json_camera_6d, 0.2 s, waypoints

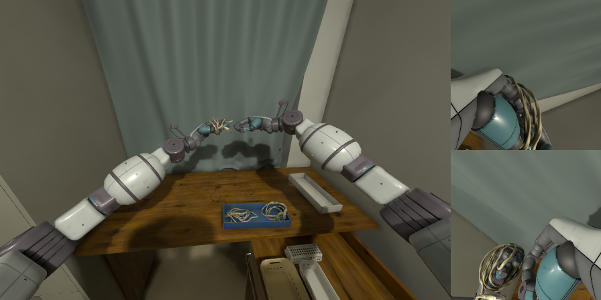R 47 -96 704, -92 35 -16, -28 -32 90, 0, tips 24 49 133, 28 66 135, 9 54 86. L -3 -118 700, 96 -24 -11, 0 41 -91, 7, tips 22 -45 152, 30 -73 154, 6 -72 154. Base. Head 0 24. Camera 769, 0 -91 -41
{"right": {"position": [0.047, -0.096, 0.704], "rotation": [-0.266, -0.880, -0.394, -0.283, -0.320, 0.904], "gripper": 0.000, "thumb": [0.024, 0.049, 0.133], "index": [0.028, 0.066, 0.135], "middle": [0.009, 0.054, 0.086]}, "left": {"position": [-0.003, -0.118, 0.700], "rotation": [-0.265, -0.879, -0.396, 0.004, 0.410, -0.912], "gripper": 0.007, "thumb": [0.022, -0.045, 0.152], "index": [0.030, -0.073, 0.154], "middle": [0.006, -0.072, 0.154]}, "base": [0.000, 0.000, 0.000], "head": [0.002, 0.419]}

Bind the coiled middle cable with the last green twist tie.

{"right": {"position": [0.032, -0.098, 0.702], "rotation": [-0.262, -0.880, -0.395, -0.282, -0.322, 0.904], "gripper": 0.000, "thumb": [0.025, 0.051, 0.133], "index": [0.028, 0.064, 0.135], "middle": [0.009, 0.054, 0.085]}, "left": {"position": [-0.002, -0.118, 0.699], "rotation": [-0.265, -0.879, -0.396, 0.004, 0.410, -0.912], "gripper": 0.012, "thumb": [0.021, -0.041, 0.153], "index": [0.030, -0.074, 0.154], "middle": [0.006, -0.074, 0.154]}, "base": [0.000, 0.000, 0.000], "head": [0.002, 0.420]}
